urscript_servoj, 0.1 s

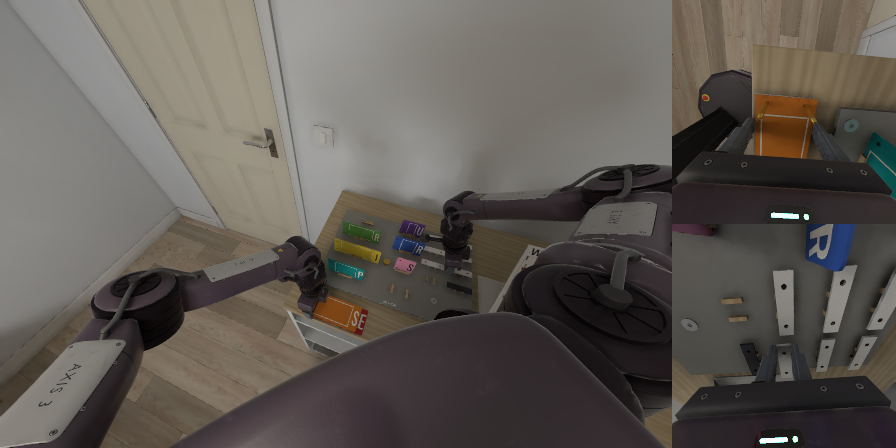R joints 73 80 -119 86 -58 -11 53, 279 -560 42, -21 -21 -95, 71 -70 0, 19. L joints 66 -6 -110 67 -65 -16 27, 382 -87 16, 0 0 -100, 69 -73 0, 83. Torso joints 899. Base. Head -26 52. Camera 124 -38 753, 56 -27 -79, -44 -90 0
servoj([1.2755, 1.3915, -2.0694, 1.5054, -1.0186, -0.1950, 0.9303]) # right
rq_move(211) # right
servoj([1.1454, -0.1073, -1.9174, 1.1639, -1.1285, -0.2785, 0.4716]) # left
rq_move(63) # left
set_torso([0.899])
set_base([0.000, 0.000, 0.0000])
set_head([-0.4503, 0.8989])

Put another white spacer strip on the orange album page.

servoj([1.2924, 1.4163, -2.0463, 1.6834, -1.0686, -0.3097, 0.9290]) # right
rq_move(255) # right
servoj([1.1459, -0.1057, -1.9174, 1.1657, -1.1281, -0.2787, 0.4716]) # left
rq_move(37) # left
set_base([0.000, 0.000, 0.0002])
